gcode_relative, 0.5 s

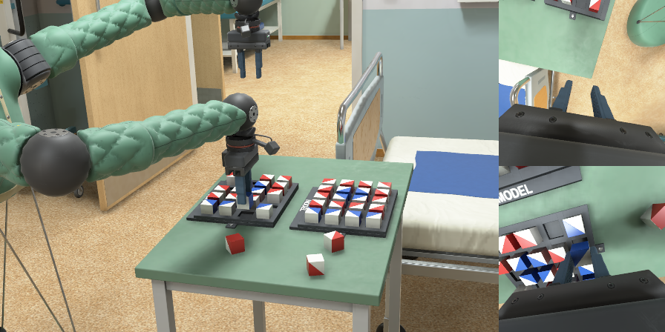R 778 78 65, 1 0 -100, -1 -100 0, 31. L 682 463 272, 0 0 -100, -100 0 0, 36. Camera 1277 -1334 695, -30 89 -35, 95 30 -5

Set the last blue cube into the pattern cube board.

T1 G91 G1 X-0.4 Y0.3 Z-13.6 A0.0 B0.0 C0.0 S21.1
T2 G91 G1 X-0.3 Y0.1 Z0.1
